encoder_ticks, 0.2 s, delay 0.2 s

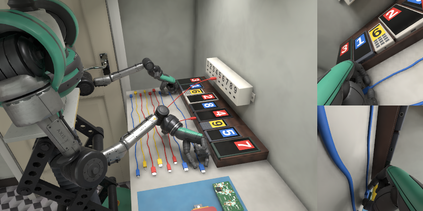R joints 12 11 -40 89 -49 -92 22, 443 -223 860, -7 -84 -54, 100 -9 1, 11, tips 14 29 124, 15 66 126, 6 43 75, -10 40 66, -21 39 59. L joints 4 13 5 98 14 -64 -1, 494 303 851, 1 0 -100, -100 -4 -1, 4, tips 18 -33 107, 18 -61 108, 6 -43 74, -10 -40 66, -21 -39 59. Torso joints 364. Base. Camera 213 -687 1418, 18 83 -52, 97 -25 -6
2186,2176,1589,3060,1486,1002,2301,11,14,29,124,15,66,126,6,43,75,-10,40,66,-21,39,59,2098,2197,2105,3162,2206,1317,2037,4,18,-33,107,18,-61,108,6,-43,74,-10,-40,66,-21,-39,59,364,0,0,2048

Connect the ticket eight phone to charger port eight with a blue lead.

2186,2176,1590,3058,1489,1004,2301,11,15,28,124,15,65,126,6,43,74,-11,41,66,-21,39,59,2099,2195,2102,3151,2202,1323,2036,4,18,-33,107,18,-61,108,6,-43,75,-10,-40,67,-21,-39,59,363,0,0,2048
